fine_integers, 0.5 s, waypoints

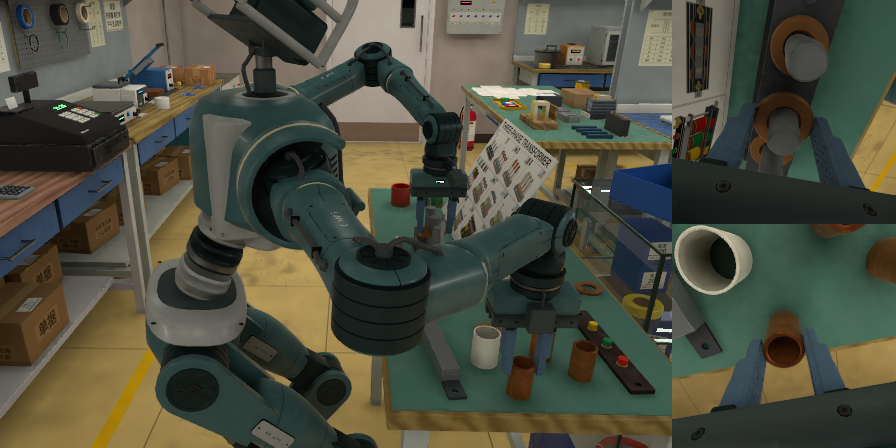R 326 -394 50, 0 0 -100, 97 -26 0, 34. L 379 49 76, -1 -1 -100, -97 26 0, 50. Base. Camera -86 -971 525, 22 90 -37, 97 -24 0
32554,-39351,5019,-24885,-19150,-50,3401,37900,4887,7576,19041,-24874,28,5028,0,0,0

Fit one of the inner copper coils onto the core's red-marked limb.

32574,-39344,5011,-24887,-19157,-55,2901,37876,4818,4414,19040,-24885,42,4581,-15,3,0
